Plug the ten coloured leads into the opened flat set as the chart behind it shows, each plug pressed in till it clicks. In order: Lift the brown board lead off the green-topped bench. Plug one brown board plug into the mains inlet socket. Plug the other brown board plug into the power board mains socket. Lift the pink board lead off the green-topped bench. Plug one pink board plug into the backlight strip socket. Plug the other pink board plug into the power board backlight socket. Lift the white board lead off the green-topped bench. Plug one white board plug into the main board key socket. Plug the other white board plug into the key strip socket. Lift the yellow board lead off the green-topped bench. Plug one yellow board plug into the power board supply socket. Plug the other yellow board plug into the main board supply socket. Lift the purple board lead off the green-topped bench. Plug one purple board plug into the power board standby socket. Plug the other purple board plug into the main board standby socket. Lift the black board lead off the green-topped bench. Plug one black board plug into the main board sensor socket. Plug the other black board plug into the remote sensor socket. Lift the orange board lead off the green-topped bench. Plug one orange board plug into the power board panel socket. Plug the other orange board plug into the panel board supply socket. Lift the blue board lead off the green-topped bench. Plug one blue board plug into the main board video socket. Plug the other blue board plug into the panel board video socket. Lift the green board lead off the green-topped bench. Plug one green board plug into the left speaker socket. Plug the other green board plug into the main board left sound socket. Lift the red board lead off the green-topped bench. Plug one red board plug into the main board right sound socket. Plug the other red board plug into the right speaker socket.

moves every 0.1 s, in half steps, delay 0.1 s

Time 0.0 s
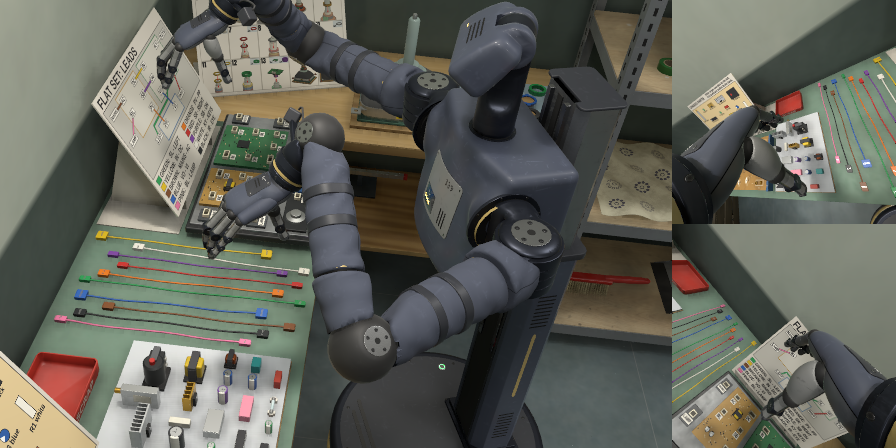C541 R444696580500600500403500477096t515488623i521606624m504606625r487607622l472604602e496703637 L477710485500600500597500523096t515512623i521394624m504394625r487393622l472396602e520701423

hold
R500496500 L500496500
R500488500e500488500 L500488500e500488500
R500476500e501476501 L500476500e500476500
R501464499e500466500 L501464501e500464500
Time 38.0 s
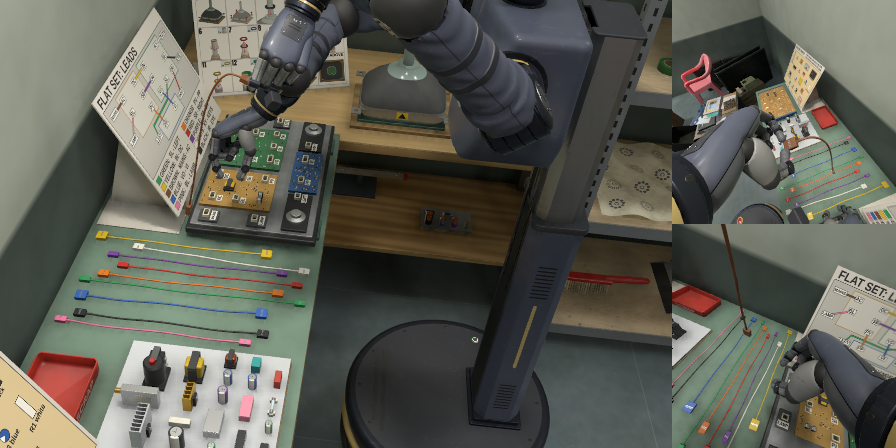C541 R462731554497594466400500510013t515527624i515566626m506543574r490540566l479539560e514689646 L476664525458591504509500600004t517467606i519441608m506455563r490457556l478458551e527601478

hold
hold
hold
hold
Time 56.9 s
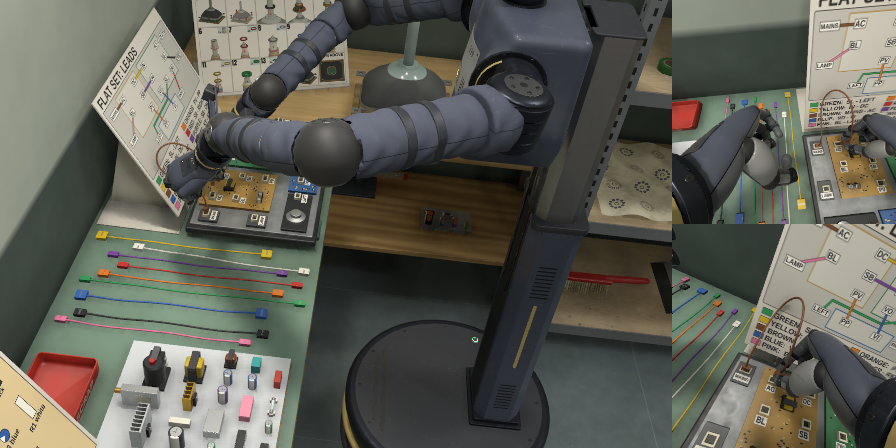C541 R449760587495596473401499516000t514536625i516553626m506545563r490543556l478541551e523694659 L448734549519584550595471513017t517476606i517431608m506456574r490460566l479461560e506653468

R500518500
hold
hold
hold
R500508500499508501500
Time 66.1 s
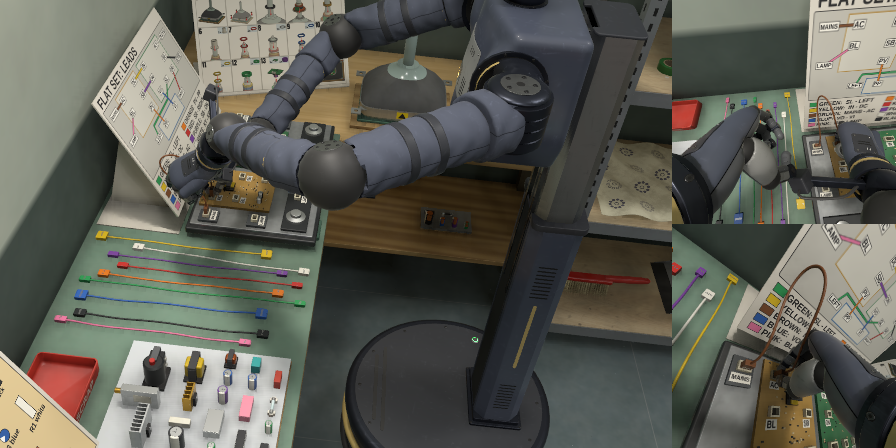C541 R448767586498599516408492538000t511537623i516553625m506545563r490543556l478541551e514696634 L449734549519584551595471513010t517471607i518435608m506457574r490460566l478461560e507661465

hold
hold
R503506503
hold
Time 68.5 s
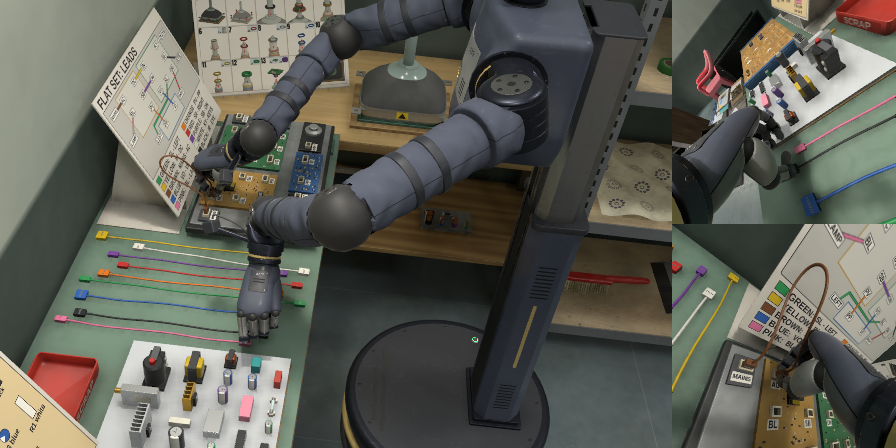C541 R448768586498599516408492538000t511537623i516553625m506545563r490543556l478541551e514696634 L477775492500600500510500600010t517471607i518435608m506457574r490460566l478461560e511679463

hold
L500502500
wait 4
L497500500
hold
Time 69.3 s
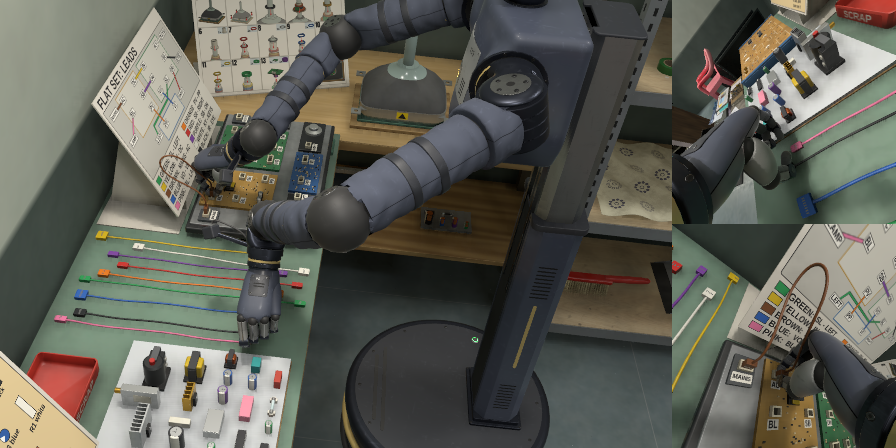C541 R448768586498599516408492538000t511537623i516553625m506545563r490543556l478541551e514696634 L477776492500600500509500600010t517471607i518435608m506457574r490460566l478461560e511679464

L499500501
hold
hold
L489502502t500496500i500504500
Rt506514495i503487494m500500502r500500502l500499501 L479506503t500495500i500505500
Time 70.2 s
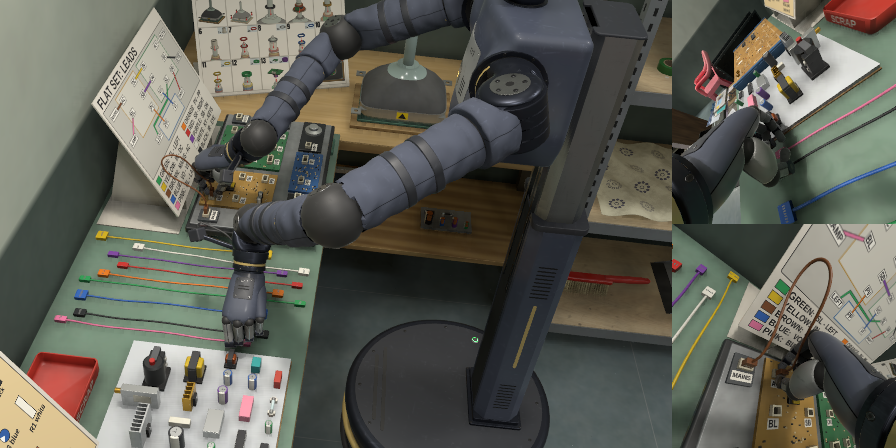C541 R448769586498599516408492538007t514531624i516562625m507544571r490541563l479539556e514696634 L469781493500600500510500599002t517466607i518440608m506457574r490460566l478461560e509682469

Ri499504501m500499505r500500502l500500502 L499524501t500499500i500501500m500499500l501500500
L501512499t500499499i500501500
R500500500t500499500m499501503r500500502l501500502 L501508499t500499500i499498501
Rt500501500r500500502 L500508500501500499500i499497501
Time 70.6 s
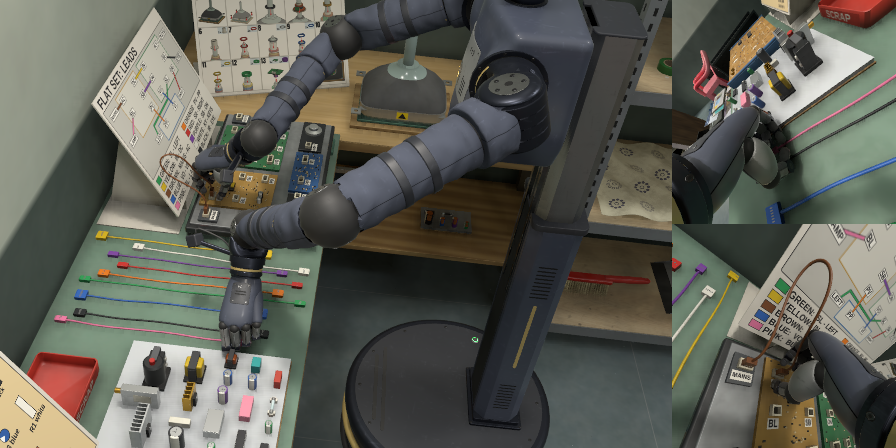C541 R449769586498599516408492538013t516526624i515566626m506543575r490541565l478539558e514697634 L469784493500600499510501599000t517465606i519443607m507456574r490460566l479461560e508684471

Rl500500502 L501506504i499496502
Rm500501500l500500501 L502504509
Rt499501500m500500499 L504504510i499497502
L504504513
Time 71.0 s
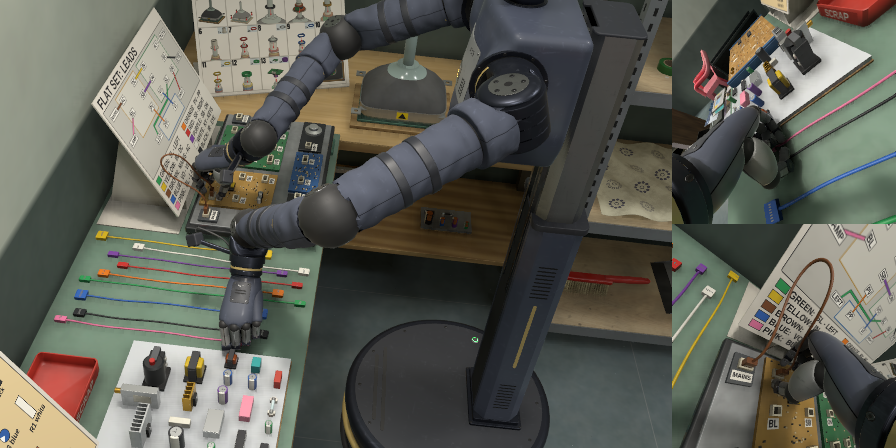C541 R448769586498599516408492538013t515528624i515566626m506544575r490541566l478539560e514697634 L469784495500600500510500599002t517465606i518440607m507456574r490460566l479461560e508685472

L505504514
L504502513
L502494509
R499500501m500500499 L504484504i500501501
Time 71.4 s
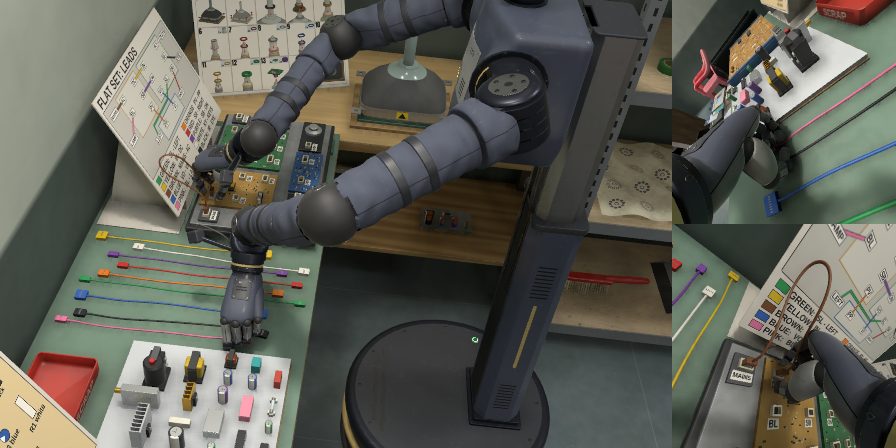C541 R448769586498599516408492538012t515528624i515566626m506544575r490541566l478539560e514697634 L469783497500600500510500599002t517465606i518439609m507456574r490460566l479461560e508685472

L513472496
L523466490500502500500i500502499
Rt501500500 L532474488
R501500499 L533486489
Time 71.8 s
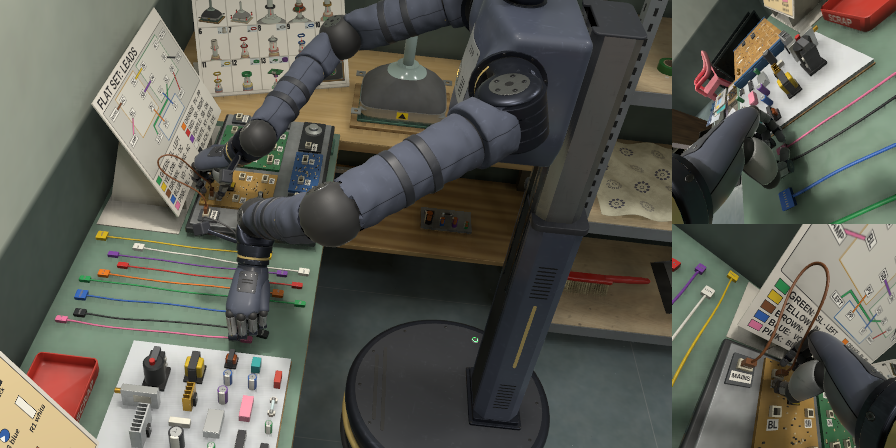C541 R448769587498599516408492538012t515528624i515566626m506544574r490541566l478539560e514696634 L474777495500600500511500599002t517465606i518440608m507456574r490460566l479461560e509681467

L522492491
L512496495
hold
hold
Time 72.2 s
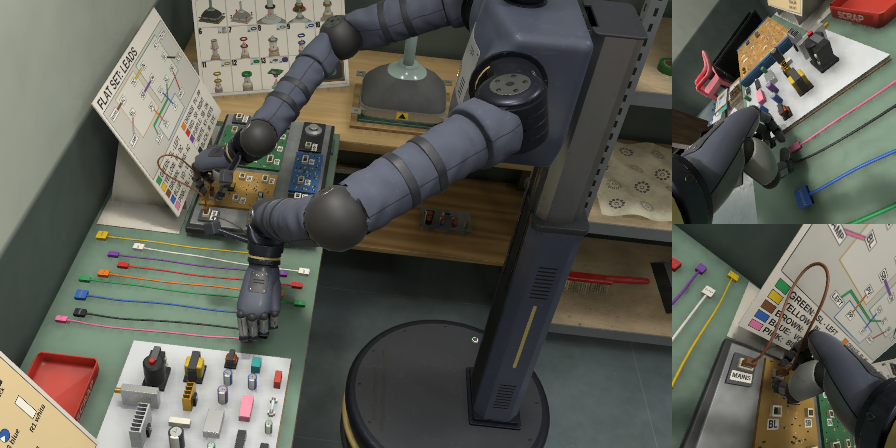C541 R448769586498599516408492538012t515528624i515566626m506544574r490541566l478539560e514696634 L477776494500600500511500599002t517465606i518441608m507456574r490460566l479461560e510680465

hold
L516502497t500506500i499494499
Rm501500500 L527504494
L520504495
L511502498i500499500
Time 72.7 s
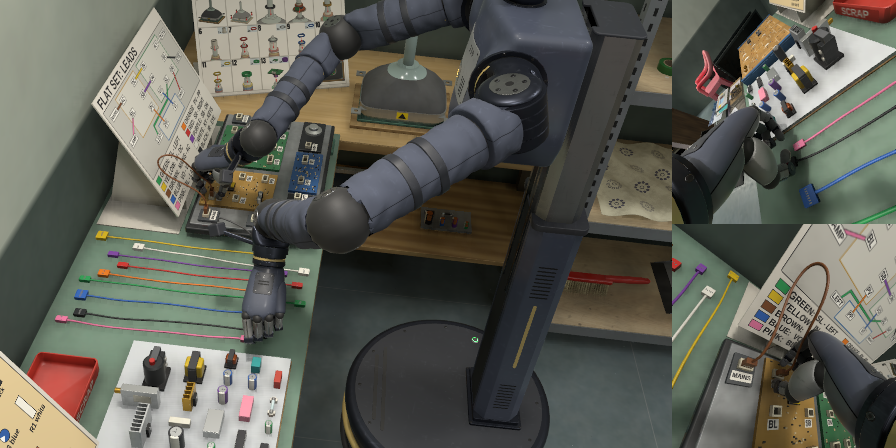C541 R448769586498599516408492538012t515528624i515566626m507544574r490541566l478539560e514696634 L480777493500600500511500599009t517470606i518435607m507456574r490460566l479461560e512680463

L526506496500502500500
L543514491
L535524491
Rt499500500 L516530497
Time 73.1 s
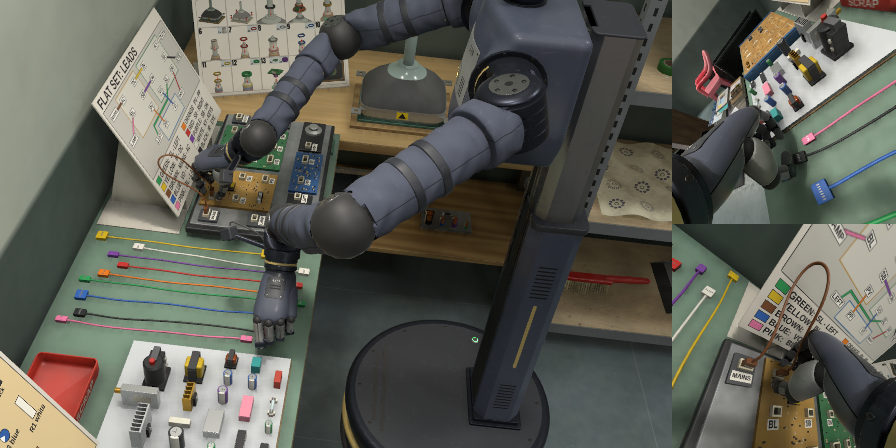C541 R448769586498599516408492538012t515528624i515566626m507544574r490541566l478539560e514696634 L487779492500600500512500599010t517471606i518435607m507456574r490460566l479461560e514682461

Rm499500500 L503524500e494506511
L499514501e495502507
L490510501i500499501e495502507
L482510500e495506510
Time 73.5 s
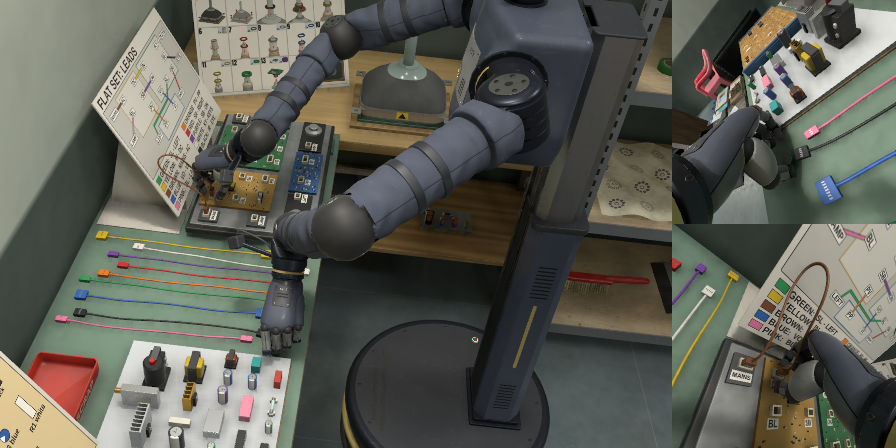C541 R449769587498599516408492538012t515528624i515566626m506544574r490541566l478539560e514697634 L487783492500600499512501599010t517471606i518436607m507456574r490460566l479461560e512683463

L477506499i499498502
L479504497i499497502
L479502497i499496502
L479502497i499495502
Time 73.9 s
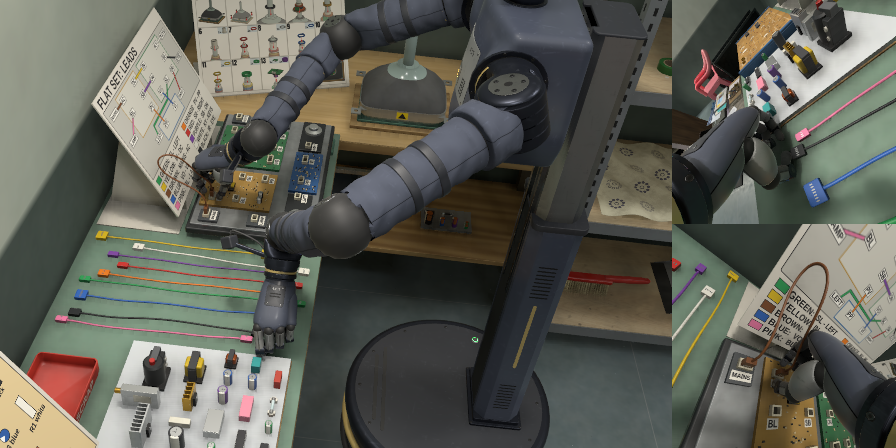C541 R449769587498599516408492538012t515528624i515566626m506544574r490541566l478539560e514697634 L483783493500600499512501599009t517471606i518438607m507456574r490460566l479461560e511683465

L482504498i499495502
L483504496i499495502
L483504496i499494502
L483504496
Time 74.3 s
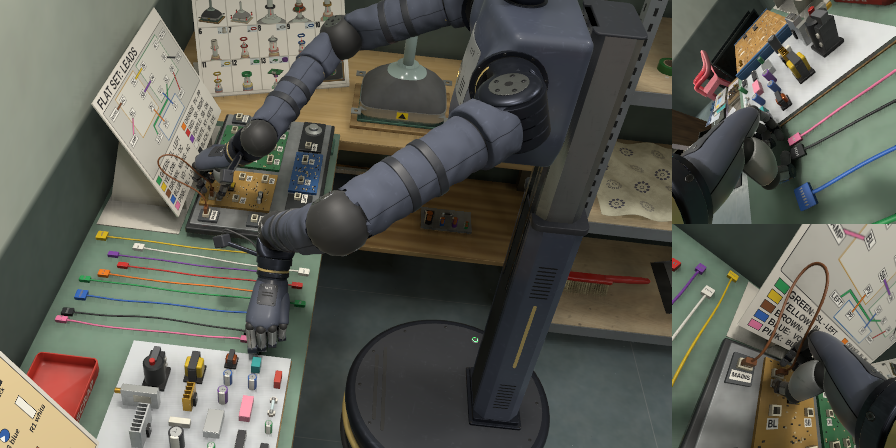C541 R449769587498599516408492538012t515528624i515566626m506544574r490541566l478539560e514697634 L480783493500600500512500599009t517471606i518437608m507456574r490460566l479461560e511683466

L488504495i499494501
Lt501501501i499494501
hold
Li499494502
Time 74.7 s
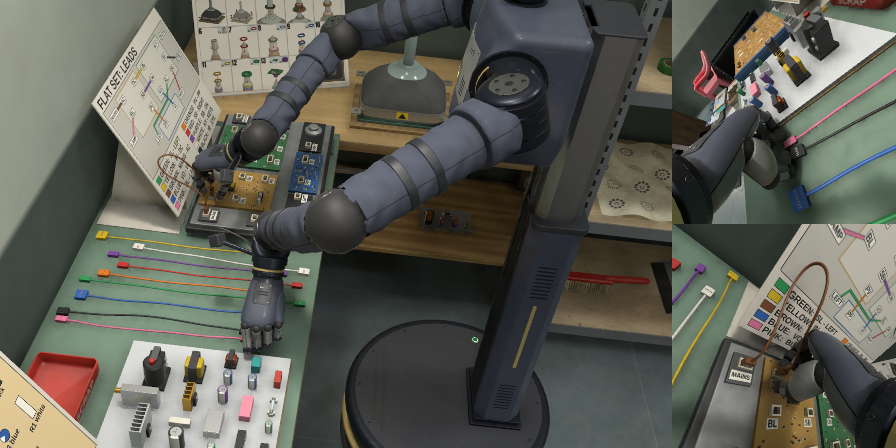C541 R449769587498599516408492538012t515528624i515566626m506544574r490541566l478539560e514697634 L479783494500600499512501599010t518471606i518436607m507456574r490460566l479461560e510684467

hold
Li499493502
R499500499t500499500 Lt500496500i500501501
R499488499 Lt500495500i501504501
R499474499 Li501504500
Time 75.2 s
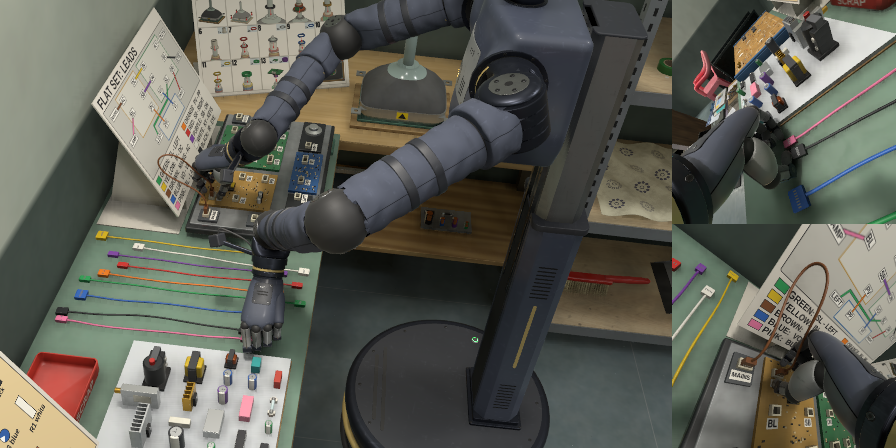C541 R449768587498599516408492538013t515527624i515566626m506544574r490541566l478539560e514696634 L478784493500600499512501599006t518469607i518439608m507456574r490460566l479461560e510684467

R500456500 Lt500497500i501505500
R504442502e489470518 Li500505500
R505428503e489462523 Lt500503499i499500500
R508422503e490462525 L499500501t500500498i500501499m500501499r500500499l500500499
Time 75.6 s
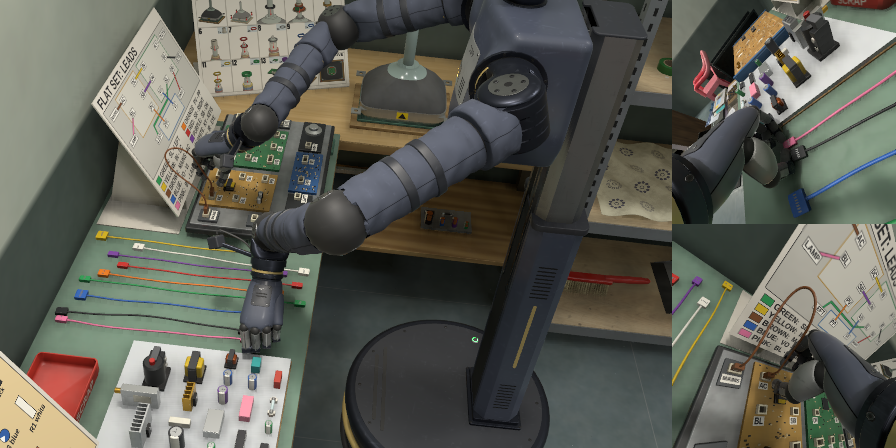C541 R449756587498599516408492538013t514527624i515566626m506544574r490541566l478539560e512690639 L478784493500600500512500599003t518468607i518443608m507456574r490460566l479461560e510683466

R507422502e492464521 L499500501t500496498i500503498m500500497r500500497l500500498
R508424500499498499500e492466518 L499498501t500494498i501504498l500500497
R509430495497498500500e494470514 L500490500m500500497r500500497
R510440491494498500500e496474514 L500476500i501504499m500500497r500500497l501500497
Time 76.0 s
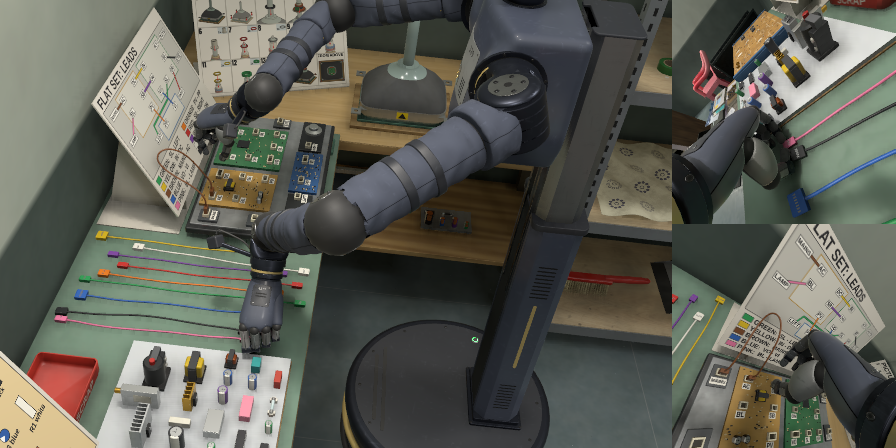C541 R451739587497599515407492537013t514527624i515566626m506544574r490541566l478539560e511683643 L478783493500600500512500599001t518466606i519443607m507456571r490460563l479461557e510683466

R512454481492494500500 L500450500500500503500t500499500i500503499m500500497r500500497
R513468475490492501500 L503426500501500504500m500500497r500500497l500499498
R514482468484492501500 L506402500501498507500m500500497r500499498
R516490461482490500500 L506384497501498510500t501498499i501504498l500499499
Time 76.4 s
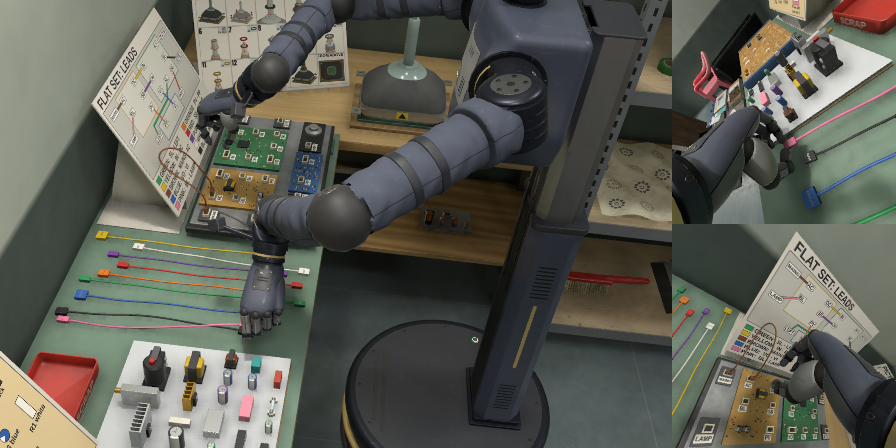C541 R454732581496600506406495533013t514527624i515566626m506544574r490541566l478539560e511681645 L478768493497600500512500599001t518466606i518443608m507456567r490460560l479460554e512675460

R516496458482488500500 L506378497501498510500t501497498m500500498l500499499
R518500457480488502500 L507376499501498510500t500496498i501505498m500499498r499499498l500499498
R518500457479488503500 L507376499501498510500i501505497m500499498e523438469
R516500458480488502500 L507376499501500510500t500495498i501506497m500499498r500499498l500499498
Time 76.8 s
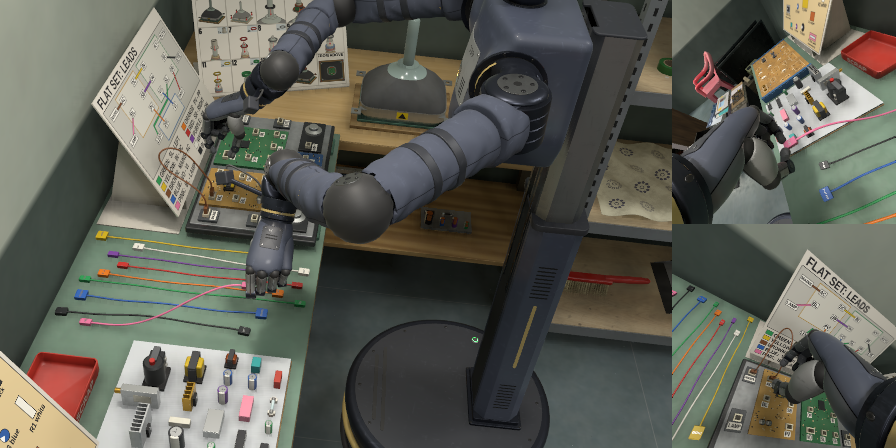C541 R457731571495599491403498525013t514527624i515566626m506544574r490541566l478539560e512684646 L479741493488599502511500599001t518466606i519444608m507455565r490459558l478459552e518661451

R516502458480488502500 L507376502501500510500
R517502456480488502500e505512503 L505378506501498510500t500494497i501507497m500500499r500499499e521442484
R517502456480488502500 L502382514501498510500e510426502
R515500460480488502500 L500386527499498511500e502406517
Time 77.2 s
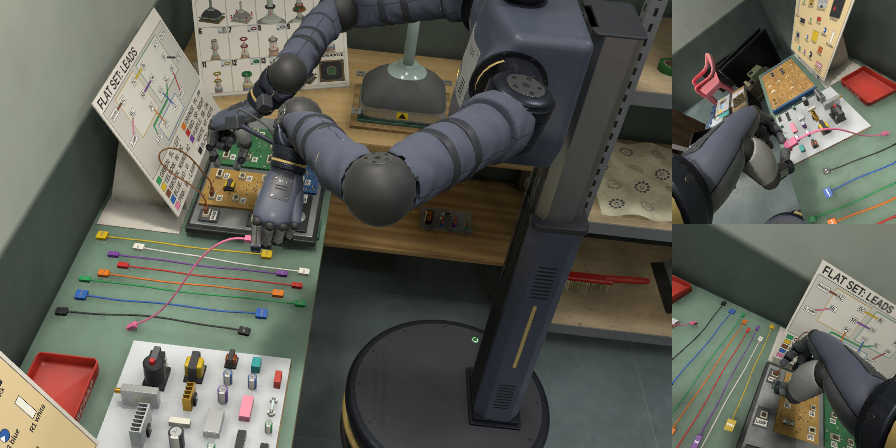C541 R461731561496597476401500516013t514527624i515566626m506544574r490541566l478539560e513687646 L480714494480598503510499599001t518466606i519444608m507455563r490458557l478458551e522648448

R512500468483490502500 L498392545499500511500e492400536
R508500479487494501500 L494394562501500513500e490398552
R506502486493496501500 L492398569501500513500e492398563
R505500493496498501500 L492400572502500514500t501495498i501506497r500499499e502396571
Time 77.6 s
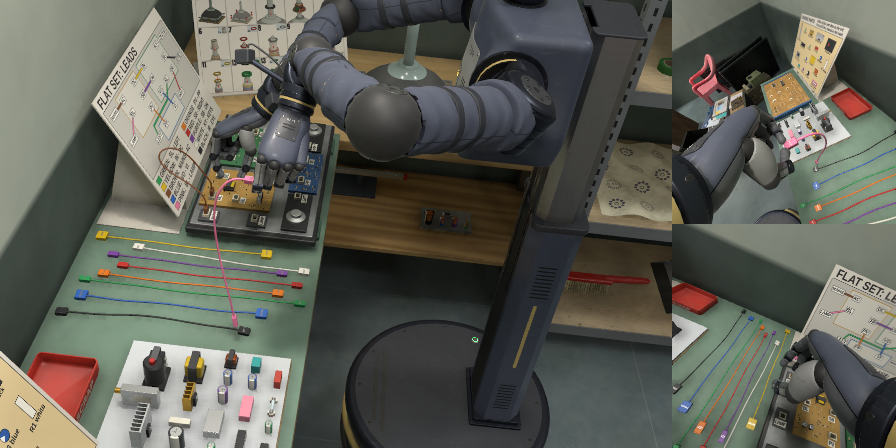C541 R463731555497594467401500510013t514527624i515566626m506544574r490541566l478539560e514690646 L479691506470595503510500599001t518466606i519444608m507455563r490458556l478458551e521626458

L490402573502500514500i501505497e509402573
R500500500 L490404570502500514500t500497499i500503498r499500500e516414572
L492418560502500511500t500497499m500501502r500501502l501501501e514438555
L496438547502500509500t500499499i500501500l501501502e515454543
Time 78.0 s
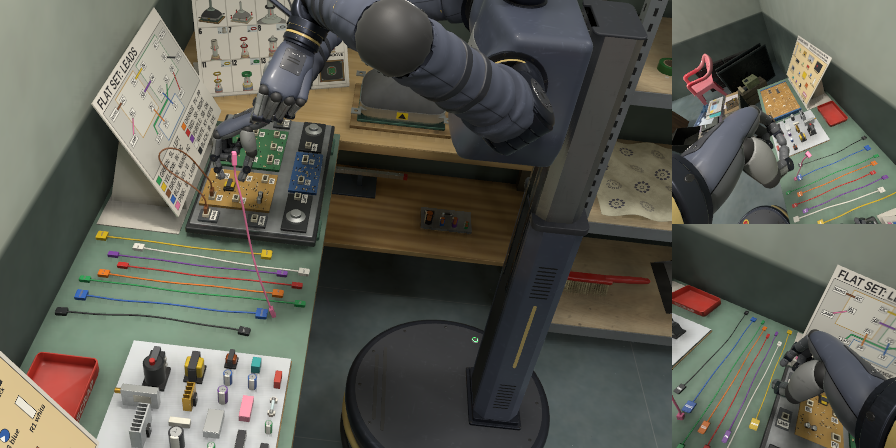C541 R463731555496594466401500510013t514527624i515566626m506544574r490541566l478539560e514690646 L477671521461592504510500600000t518463605i519448606m507455563r490458557l478458551e524608473

L496460528500500506500t500499501i500501502m499501511r500502509l501503508e515466532
L498476515500500503500t500497501e514476522
L498490507t499497501i500501501r500501506l500501505e509486510
L500496503t500496500e503494503
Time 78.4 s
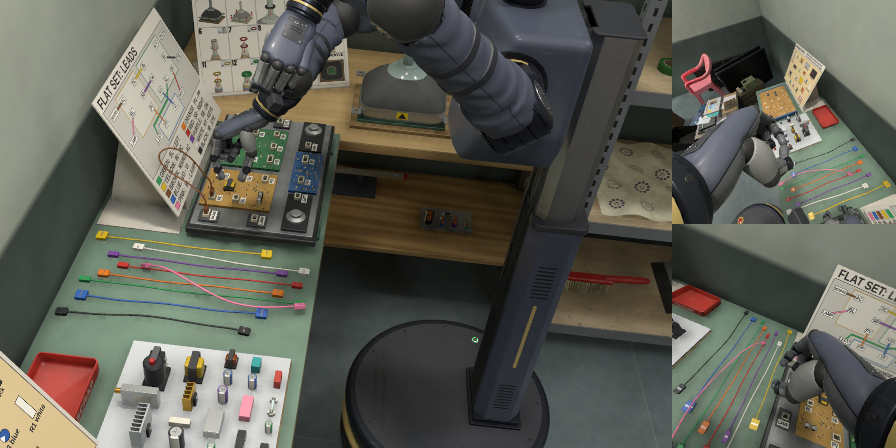C541 R463731555496594466401500510013t514527624i515566626m506544574r490541566l478539560e514690646 L476665525458591504510500600000t518461606i519448608m506457574r490460565l479461559e526602478

Lt500499499i500502499
Lt501497498i501504497m500500499r500500499l500500499
Lt501495497i502507496m500500497r500500497l501500497
Li501507496
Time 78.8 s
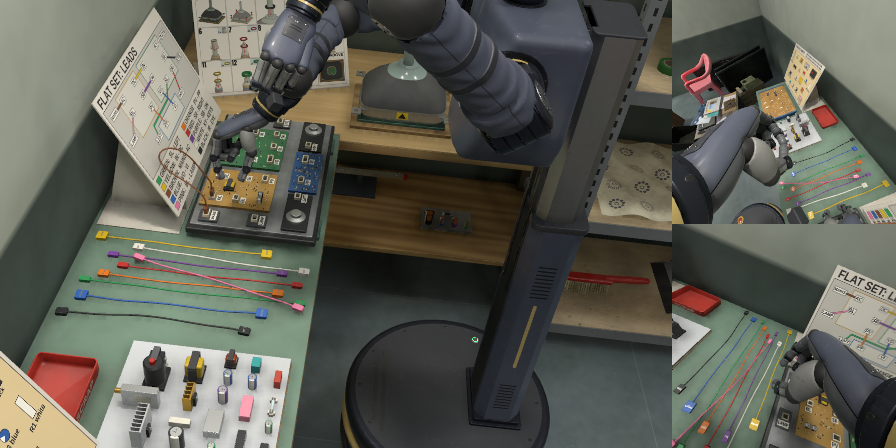C541 R463731554496594466401500510013t514527624i515566626m506544574r490541566l478539560e514690646 L476664525458591504510500600000t518460606i520449607m506456573r490460564l479461558e526602478

L500500500t500494497i500506497m500500497r500500497l501499497
Lm500500497r500500497l501500497
Lt501494497m500500497r500500497l500500498
Lm500500497r500500497l500500498
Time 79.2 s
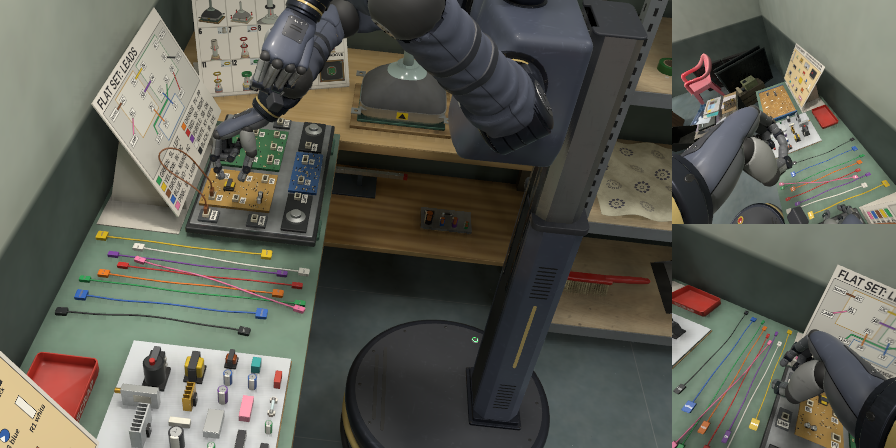C541 R463731555496594466401500510013t514527624i515566626m506544574r490541566l478539560e514690646 L476664525458591504510500600000t517460606i519450607m506456569r490460561l479461555e526602478

Lm500500497r500499497l500499498
Lm500500497l500499498
Lm500500497r500499498
Ll500499499
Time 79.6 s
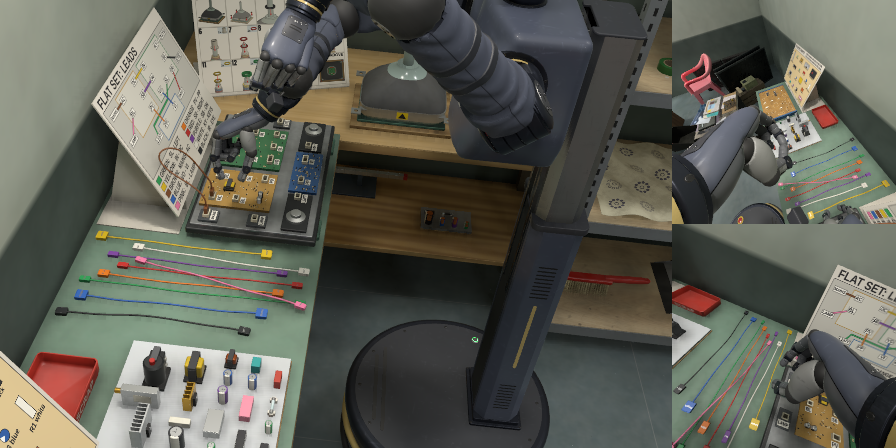C541 R463731555496594466401500510013t514527624i515566626m506544574r490541566l478539560e514690646 L476664525458591504510500600000t517460606i519450607m506456565r490459558l479460552e526602478

Lm500499498r499499499l500499499
Ll500499499
Lr500499499l500499499
Lr500499499
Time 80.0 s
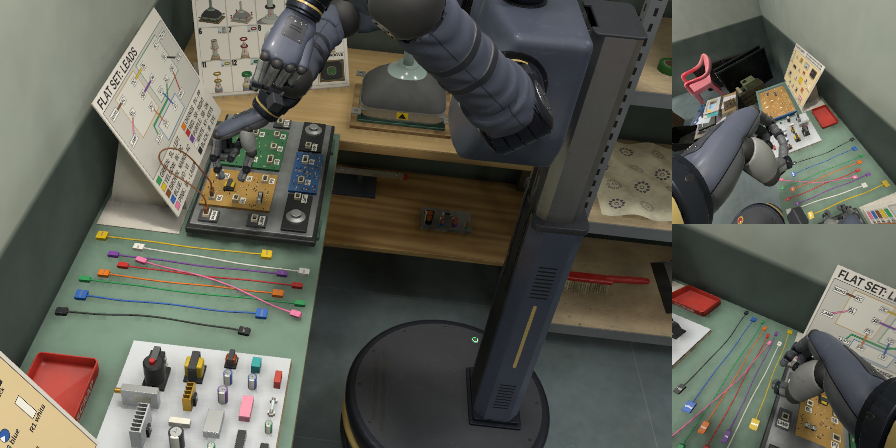C541 R463731555496594466401500510013t514527624i515566626m506544574r490541566l478539560e514690646 L476664525458591504510500600000t517460606i519450607m506455563r490458556l478458551e526602478

Lr500499499
hold
hold
hold
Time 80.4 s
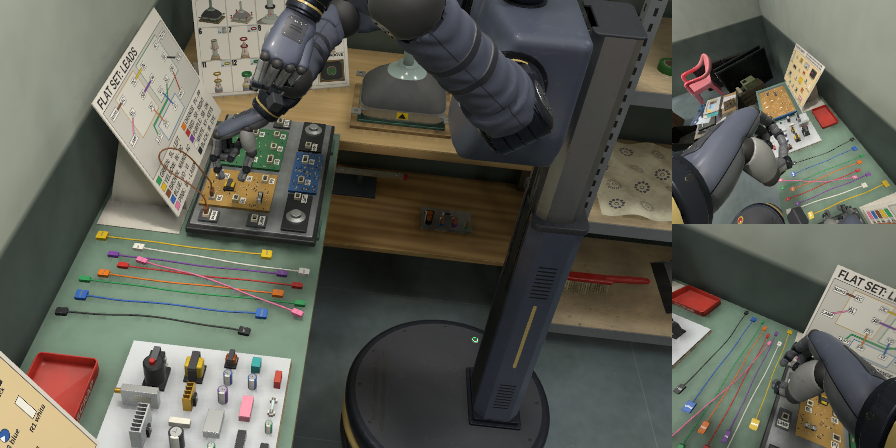C541 R463731555496594466401500510013t514527624i515566626m506544574r490541566l478539560e514690646 L476664525458591504510500600000t517460606i519450607m506455563r490457556l478458551e526602478

hold
hold
hold
hold
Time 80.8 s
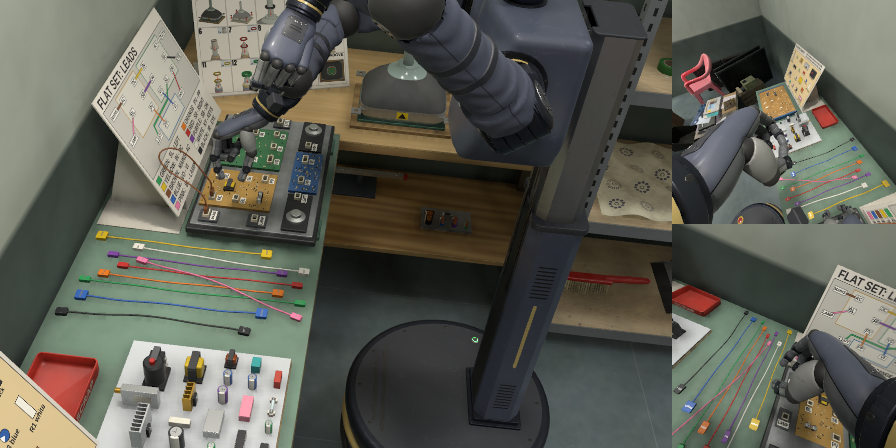C541 R463731555496594466401500510013t514527624i515566626m506544574r490541566l478539560e514690646 L476664525458591504510500600000t517460606i519450607m506455563r490457556l478458551e526602478

hold
hold
L501502499
L503516497500502500500t501496498i501503498m500500501r500500501l500500501
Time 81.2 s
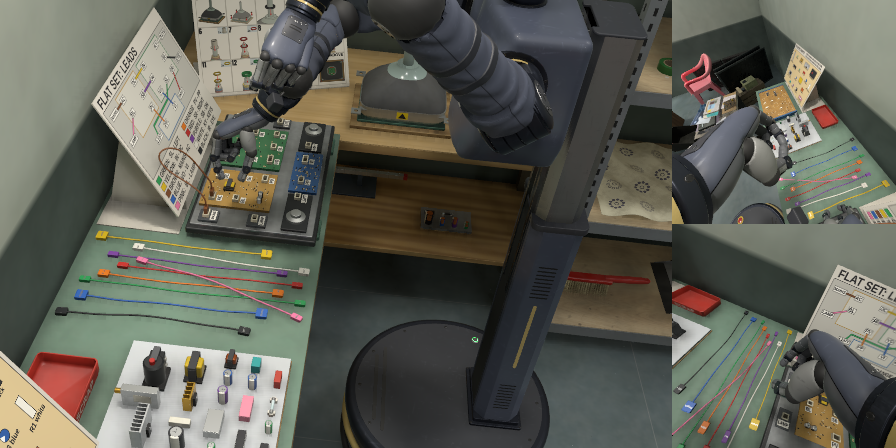C541 R463731555496594466401500510013t514527624i515566626m506544574r490541566l478539560e514690646 L476665525458591504510500600000t517460606i519450607m506455563r490457556l478458551e526602478

L507536493497506497500t500503501i499495500m500499504r500501502
L512564489496508493500t500509500i498488500m500501508r500502506l501503505
L516586485496510490500t500511501i498487500m500500507r500502509l501504506
L519602483498514489500t500509501m500501506l501502506
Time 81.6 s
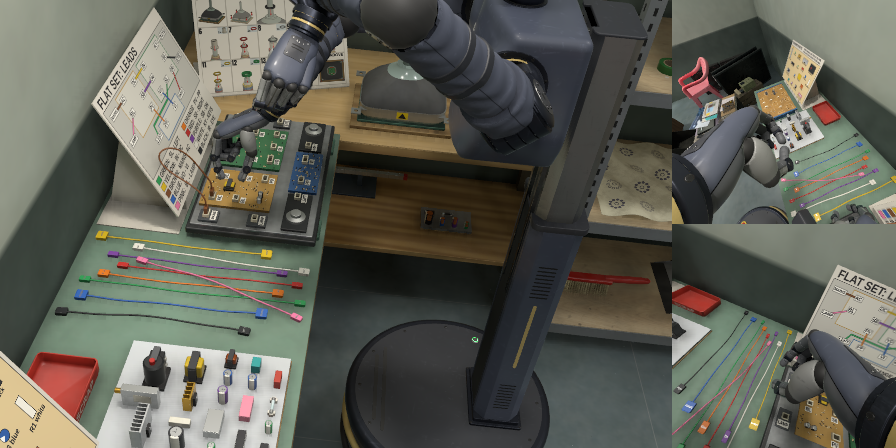C541 R463731555496594466401500510013t514527624i515566626m506544574r490541566l478539560e514690646 L479678523463593504515502599005t518467606i518439607m506456570r490460562l479461555e522607476

L522612480496516487500t500504500m500501504r500500504e469540493
L524616481495516488500m500500502e466542501
L524616481495516488500m500500501l500500501e462550502
L524616481496516487500l500500501e458576489
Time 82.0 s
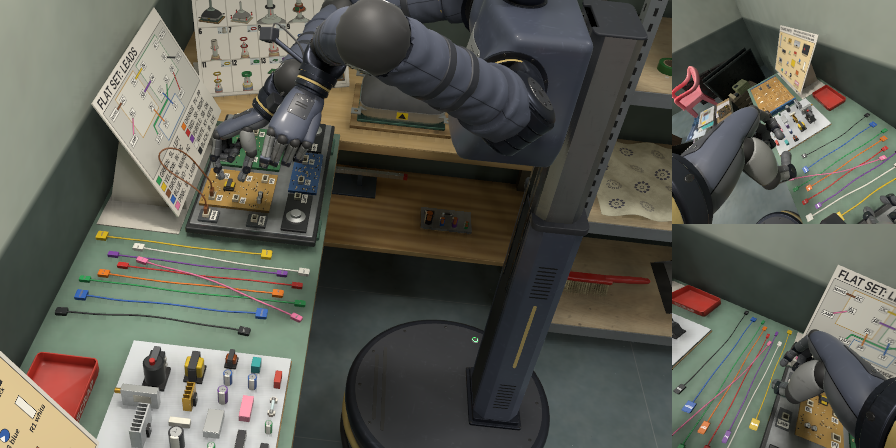C541 R463731555496594466401500510013t514527624i515566626m506544574r490541566l478539560e514690646 L484703519472596505528503596010t518471606i518435607m506456574r490460566l479461559e515616475

L524616481496514487500e457592482
L524616479496516487500e464604478
L525616477494516487500e470612476
L527614479494518487500e480608478
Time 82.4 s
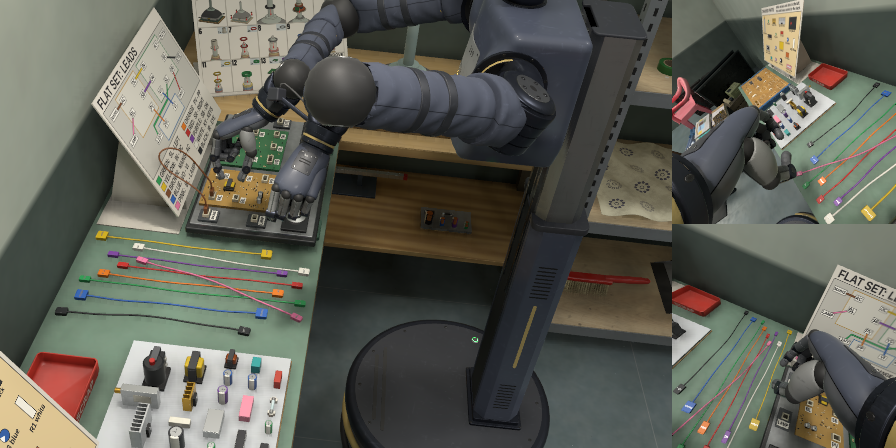C541 R463731554496594466401500510013t514527624i515566626m506544574r490541566l478539560e514690646 L489729515482598504539503592010t518471606i518435607m506457574r490460566l479461559e507639471

L527614479495518486500e493606474
L530612476494520484500e505606469
L531612475494522484500e514604471
L528614477495518486500e517598480
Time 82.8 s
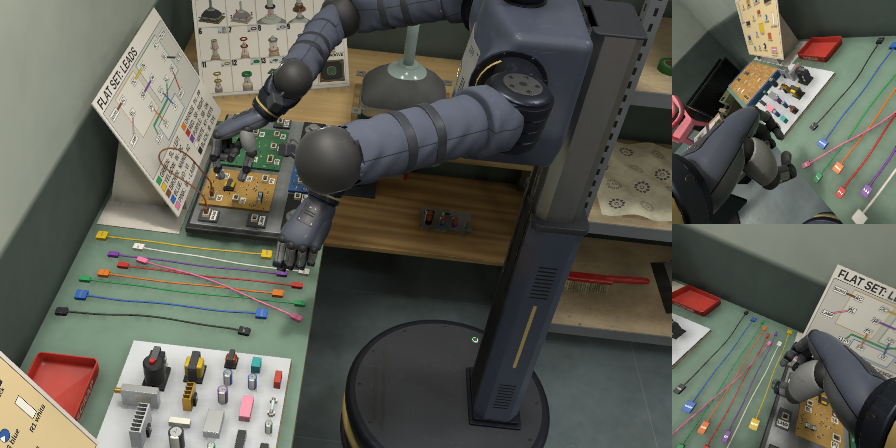C541 R463731555496594466401500510013t514527624i515566626m506544574r490541566l478539560e514690646 L496754510495600501553502585010t518471606i518435607m506457574r490460566l479461559e507662466

L522610483496514490500e518590487
L513590491499508496500
L506566497
L499538501500500500500
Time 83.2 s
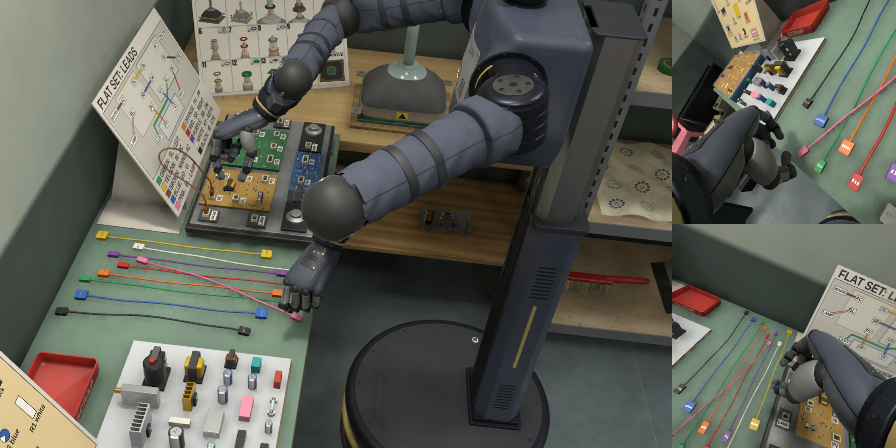C541 R463731554496594466401500510013t514527624i515566626m506544574r490541566l478539560e514690646 L499774507500600500558500581010t518471606i518435607m506457574r490460566l479461559e509677466

L499520501
L500508500
hold
hold
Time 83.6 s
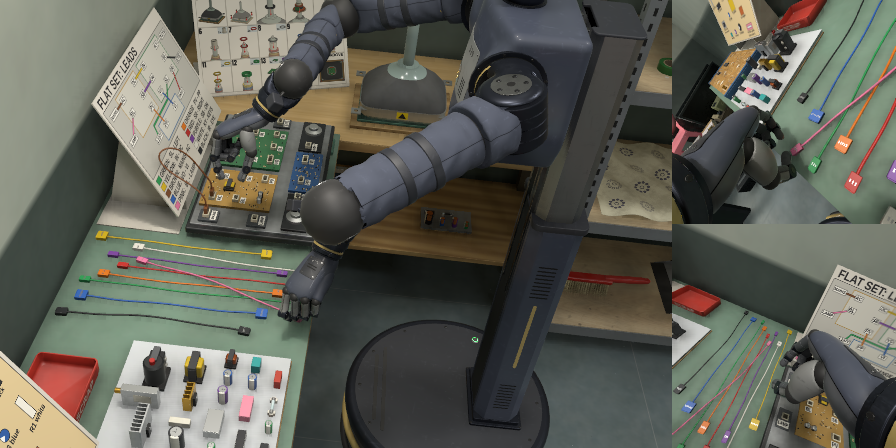C541 R463731554496594466401500510013t514527624i515566626m506544574r490541566l478539560e514690646 L499776507500600500558500581010t518471606i518435607m506457574r490460566l479461559e509679467

L501508504500488500500
L504518507500478500500
L503526506500484500500
L500530503500492500500
